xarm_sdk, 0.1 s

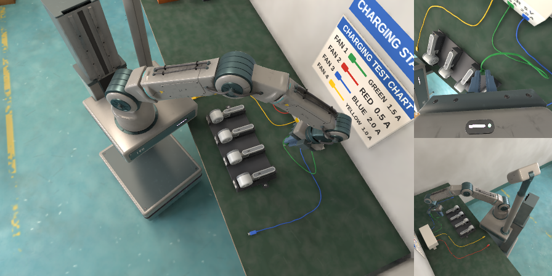R 517 376 130, -34 -8 -94, 87 35 -35, 11. Base. Camera 592 -162 991, -30 32 -90, 65 76 6
arm.set_servo_cartesian([517.0, 376.4, 130.0, -159.4, -2.8, 110.7])
arm.set_gripper_position(86)
base.move(0.0, 0.0, 0.0)

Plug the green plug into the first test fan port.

arm.set_servo_cartesian([468.5, 400.3, 131.6, -159.5, -11.2, 116.9])
arm.set_gripper_position(3)
base.move(0.1, 0.0, 0.0)
